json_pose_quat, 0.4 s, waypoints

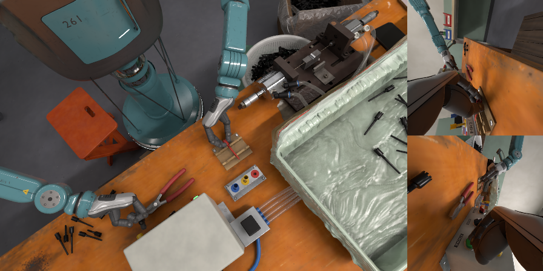R 626 -183 787, 80 5 -59, -3 100 4, 0, tips 21 44 80, 17 48 125, 6 44 74. L 534 133 742, 65 -6 -76, -4 99 -11, 5, tips 15 -36 125, 22 -57 126, 5 -56 126. Camera 770 47 1448, -38 5 -93, 51 84 -16
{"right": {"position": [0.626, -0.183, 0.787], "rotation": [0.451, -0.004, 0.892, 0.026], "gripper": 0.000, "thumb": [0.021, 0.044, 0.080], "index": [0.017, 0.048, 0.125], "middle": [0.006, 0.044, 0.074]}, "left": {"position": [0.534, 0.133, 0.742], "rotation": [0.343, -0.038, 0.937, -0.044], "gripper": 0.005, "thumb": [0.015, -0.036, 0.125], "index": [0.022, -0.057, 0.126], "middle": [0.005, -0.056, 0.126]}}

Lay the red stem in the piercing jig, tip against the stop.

{"right": {"position": [0.627, -0.183, 0.787]}, "left": {"position": [0.520, 0.163, 0.786], "rotation": [0.317, -0.054, 0.946, -0.030], "gripper": 0.000, "thumb": [0.016, -0.047, 0.122], "index": [0.021, -0.049, 0.123], "middle": [0.005, -0.052, 0.125]}}
